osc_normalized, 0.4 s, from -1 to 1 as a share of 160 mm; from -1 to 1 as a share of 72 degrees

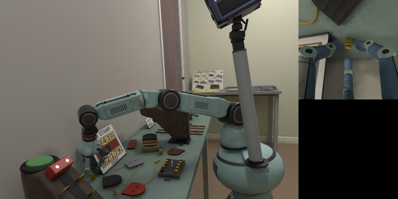R 585 373 56, 13 -13 -98, 73 68 1, 33, tips 0 -24 147, 21 12 147, -21 12 146. Base. Camera 89 1107 485, 27 -95 -17, -96 -26 -8

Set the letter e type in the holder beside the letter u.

[0.005, -0.003, -0.025, 0.000, 0.000, 0.000, 0.53, 0.000, 0.000, 0.000, 0.000, 0.000, 0.000, 0.000, 0.000, 0.000, 0.000, 0.000, 0.000]
